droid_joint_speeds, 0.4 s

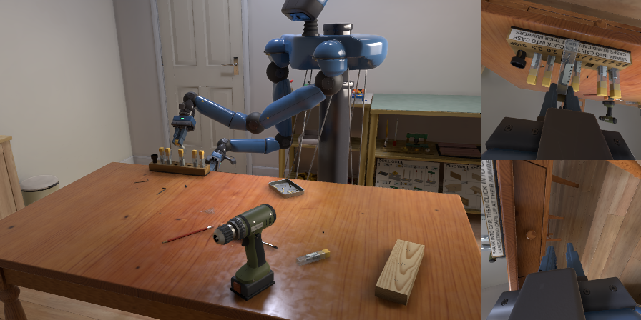R joints 15 -11 107 56 -64 2, 508 -158 657, 67 59 -45, -7 -55 -83, 22. L joints -40 54 61 -47 -104 -110, 663 -68 877, 50 51 -70, -72 69 0, 17. Torso joints 457. Base. Camera 1093 1603 1367, -38 -87 -32, -91 41 -3

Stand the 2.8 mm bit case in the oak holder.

[0.00, 0.00, 0.00, 0.00, 0.00, 0.00, 0.77, -0.13, -0.13, -0.15, -0.72, 0.30, 0.18, 0.86, 0.000, 0.000, 0.000, 0.000]
